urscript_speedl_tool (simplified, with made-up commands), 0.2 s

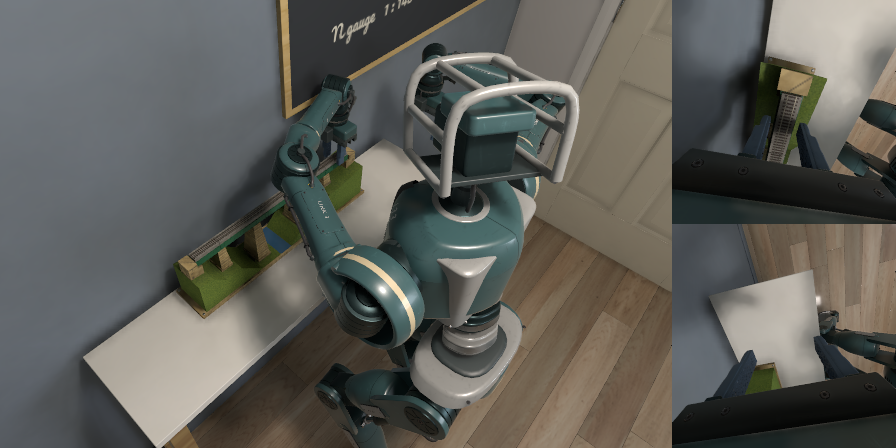R 264 836 1098, -1 100 0, 74 0 -67, 80. L 24 871 1011, 0 100 0, 74 0 -67, 37. Base. Camera 1034, 3 75 66, 100 -3 0

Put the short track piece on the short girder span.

right: speedl(in_tool([0.022, 0.002, 0.020, 0.00, 0.00, 0.00]), a=5)
right: rq_move(69)
left: speedl(in_tool([-0.005, 0.030, -0.079, 0.00, 0.00, 0.00]), a=5)
left: rq_move(169)
set_base([0.000, 0.000, 0.00])
